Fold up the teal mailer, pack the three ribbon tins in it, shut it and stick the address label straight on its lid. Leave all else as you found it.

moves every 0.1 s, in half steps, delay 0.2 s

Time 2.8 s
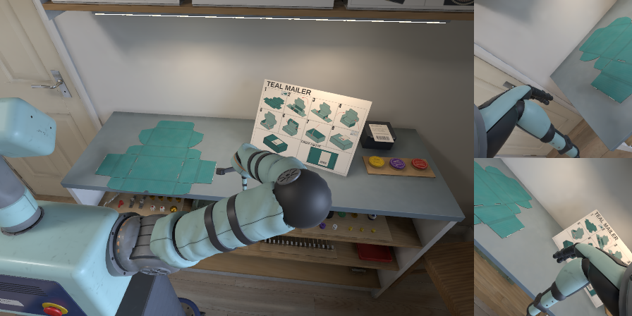C545 R505665397500600500511500599081t513490603i518589604m503590605e525584314 L321655433499600500488500401081t513510603i518411604m503411605e270614354

hold
hold
L499494497
hold
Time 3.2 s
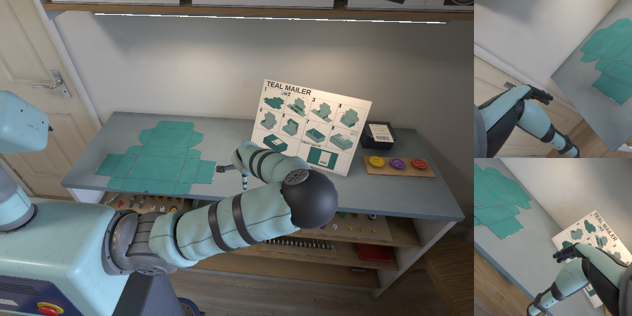C545 R505665397500600500511500599081t513490603i518589604m503590605e526585314 L322655434499600500488500401081t513510603i518411604m503411605e270612354

L499496497
L502500505500504500500
L508508518498510499500
L516518532495518496500
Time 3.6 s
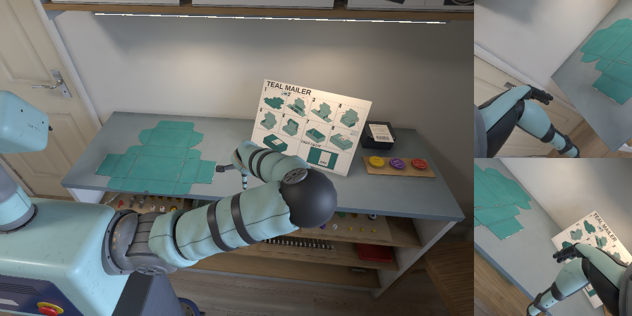C545 R505665397500600500511500599081t513490603i518589604m503590605e526584314 L321655434499600500488500401081t513510603i518411604m503411605e270612354

L529530543493528495500
L547538551495538496500
L569548555495548496500
L597556555495556496500
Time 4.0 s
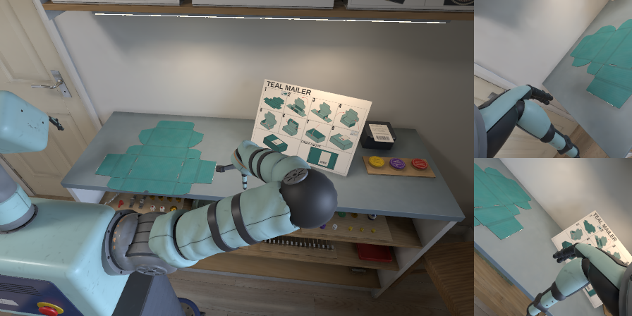C545 R505665397500600500511500599081t513490603i518589604m503590605e526585314 L328662444502600495467496406081t513510603i518411604m503411605e275626366

L627558549496566494500
L651558536500574496500
L669552522504578495500
L678544504508580496500
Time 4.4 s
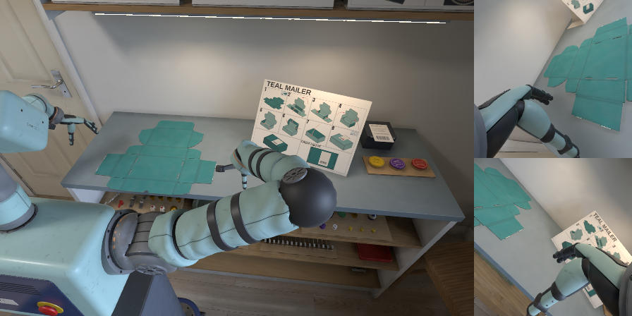C545 R505665397500600500511500599081t513490603i518589604m503590605e526584314 L354675455501599490426494433081t513510603i518411604m503411605e294641386

L673534487510576497500
L660524476510570495500
L638516468510560495500
L605510468510548497500
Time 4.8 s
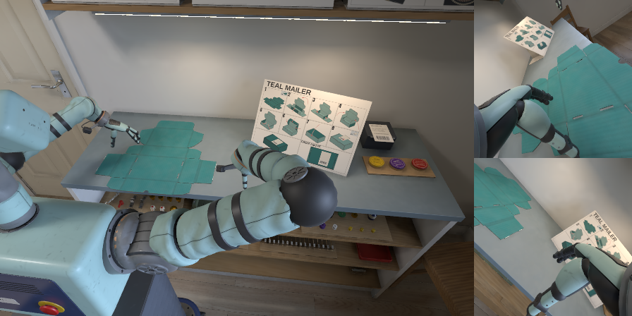C545 R506665397500600500511500599081t513490603i518589604m503590605e526584314 L391684455499600494401498484081t513510603i518411604m503411605e324648399

L569504474508532496500
L534500483505516498500
L511498493503506499500
R497496497
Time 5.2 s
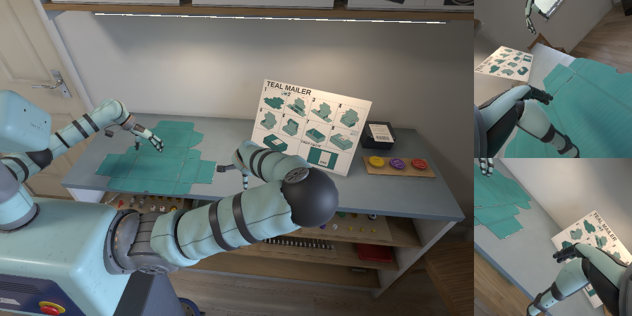C545 R506665397500600500511500599081t513490603i518589604m503590605e526584314 L408686450500600500401500510081t513510603i518411604m503411605e338648401

hold
hold
hold
hold
L495494496e495492502
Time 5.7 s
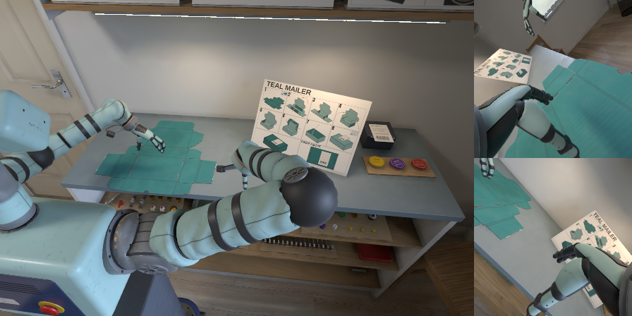C545 R506665397500600500511500599081t513490603i518589604m503590605e526584314 L409686450500600500401500511081t513510603i518411604m503411605e338648401

L493494495
hold
hold
L499496497
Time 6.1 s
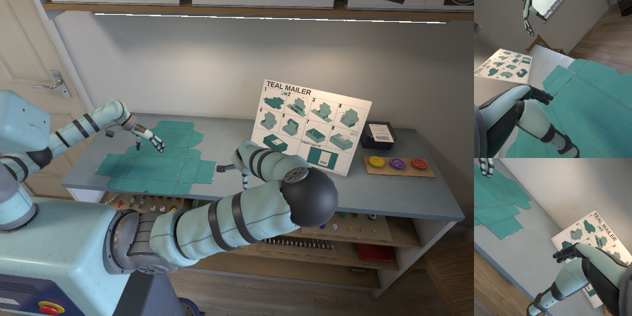C545 R506665397500600500511500599081t513490603i518589604m503590605e526584314 L408685450500600500401500511081t513510603i518411604m503411605e337647402

hold
R497496497499500502500
R488498498500504511500
R472500500502512524500
R456502505503522544500
R439500509502532563500
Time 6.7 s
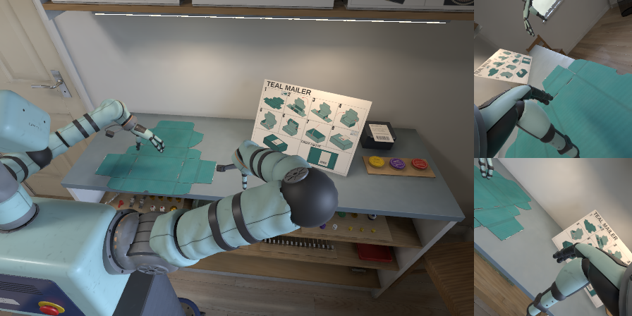C545 R505665397496600500512501599081t513490603i518589604m503590605e526584314 L408685450500600500401500511081t513510603i518411604m503411605e337647402

R424494517500540581500
R413482523496546599500
R410468531490554614500
R415454541483560628500
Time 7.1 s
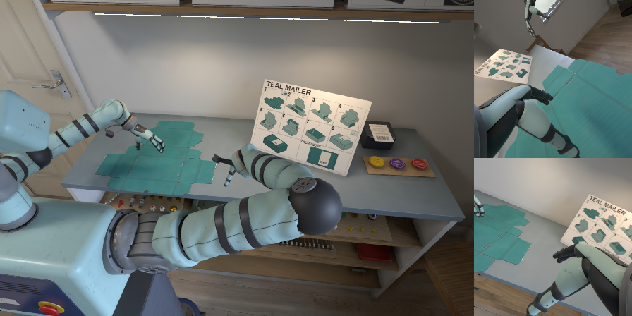C545 R488665401445583507535515592081t513490603i518589604m503590605e531595314 L408685450500600500401500511081t513510603i518411604m503411605e337647402

R424442551475562642500e521586523
R441438557466564651500
R458444561453562657500
R472460564442558664500
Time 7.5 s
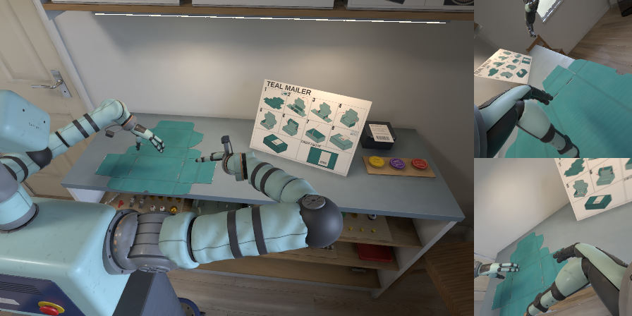C545 R469652411407506537531568567081t513490603i518589604m503590605e535611319 L408685450500600500401500511081t513510603i518411604m503411605e337647402

R481486563431554664500
R480518559421548663500e484590560
R469548548415542656500e474584565
R449570534409538648500e466578569
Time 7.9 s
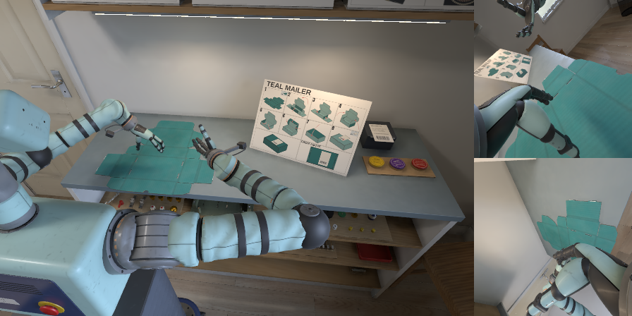C545 R466644425458452577459586532081t513490603i518589604m503590605e535627327 L408685450500600500401500511081t513510603i518411604m503411605e337647402

R424584515405534636500e459570570
R404590494402530622500e455560571
R390586474404526603500e451548569
R382576456406522587500e449538564
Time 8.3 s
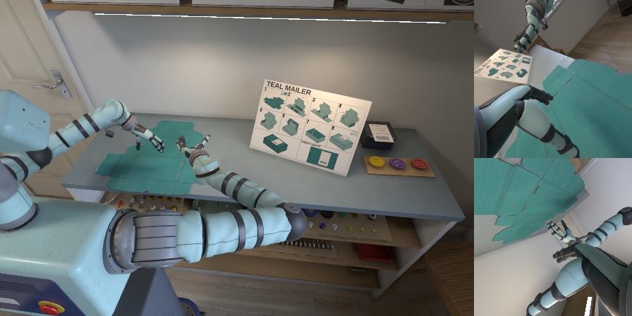C545 R455664434518518597402504518081t513490603i518589604m503590605e525648344 L408685450500600500401500511081t513510603i518411604m503411605e337647402

R382562444410518571500e451530559
R393546437418514555500e453522553
R407536434429512542500e458518544
R425524438440508529500e463512536
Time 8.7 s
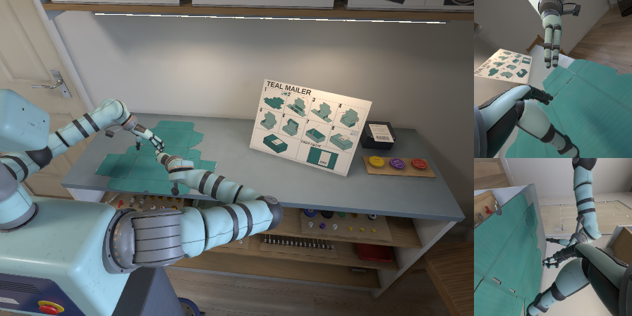C545 R429682423500582557417468545081t513490603i518589604m503590605e514656356 L408685450500600500401500511081t513510603i518411604m503411605e337647402

R442514449454506519500e471506528
R461506462468504512500e480502520
R479500477481502506500
R491500490492500504500
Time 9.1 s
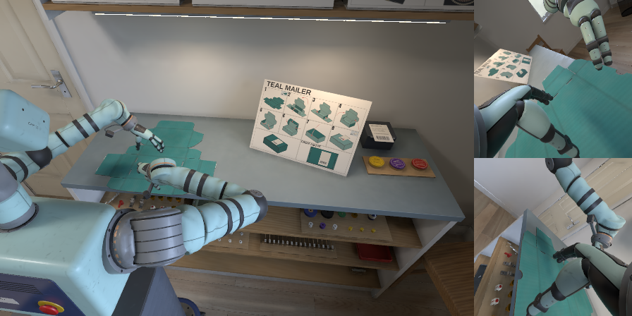C545 R414688409485597520426475563081t513490603i518589604m503590605e507659362 L408685450500600500401500511081t513510603i518411604m503411605e337647402

hold
hold
R501496498
hold
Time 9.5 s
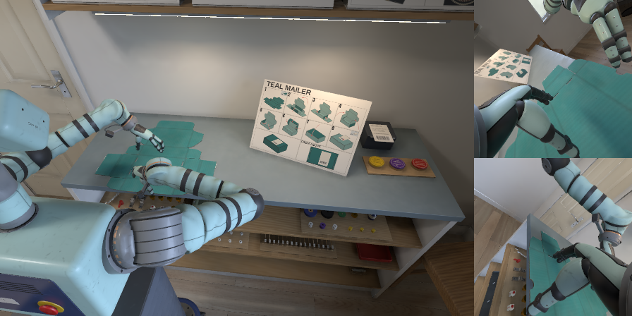C545 R412688407483597515427478564081t513490603i518589604m503590605e506659363 L408685450500600500401500511081t513510603i518411604m503411605e337647402

hold
R499496497
R499494497
hold
R499496497
hold
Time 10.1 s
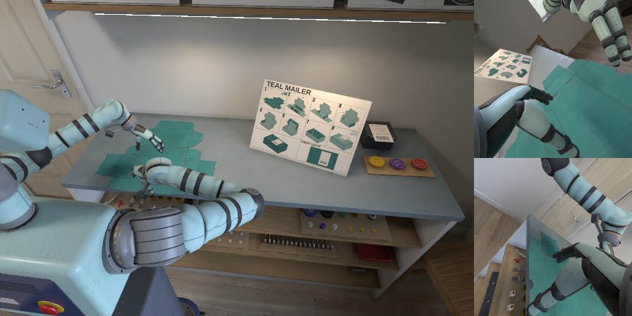C545 R412688407483597515427477564081t513490603i518589604m503590605e506659363 L408685450500600500401500511081t513510603i518411604m503411605e337647402

hold
R499498497 Lm500501500
Li498500500m500513500
Li497500500m500540488
Li496500500m501547471
Li497500500m502538460
Li498500500m502518467
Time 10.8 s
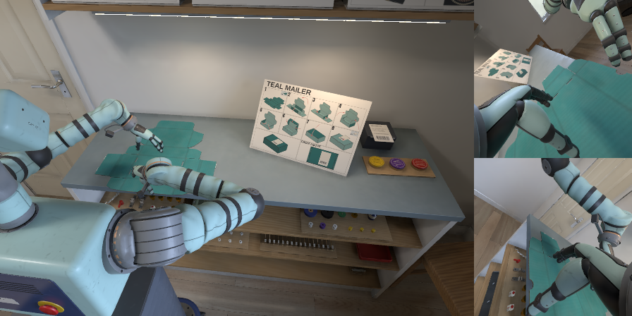C545 R412688407483597515427477564081t513490603i518589604m503590605e506659363 L408685450500600500401500511075t513510603i516411604m503436601e337647402

hold
Lm500501494
hold
Rm500499500
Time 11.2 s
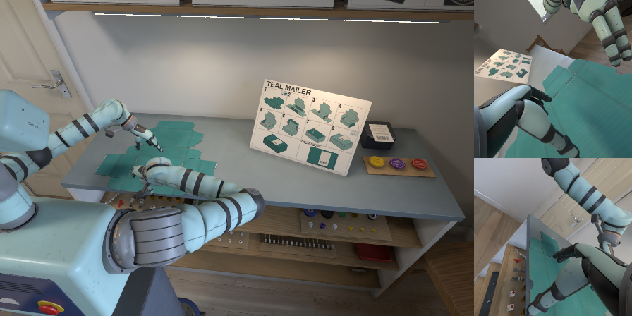C545 R412688407483597515427477564081t513490603i518589604m503590605e506659363 L408685450500600500401500511061t513511603i513411604m505463564e337647402

Ri498500500m500487500
Ri497500500m500460488
Ri496500500m501453471
Ri497500500m502462460
Ri498500500m502482467
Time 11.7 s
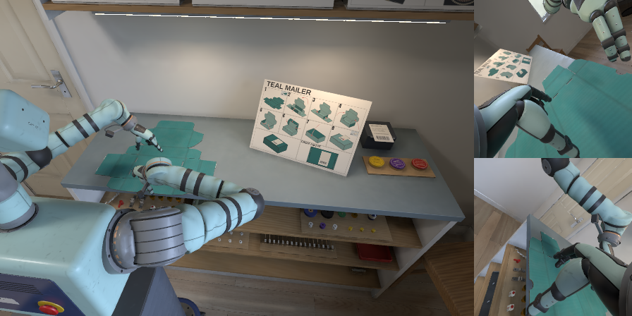C545 R412688407483597515427477564070t513490603i515589604m503554596e506659363 L408685450500600500401500511061t513511603i513411604m505463563e337647402

hold
hold
hold
R497512501t500505501i500495501 L496522500
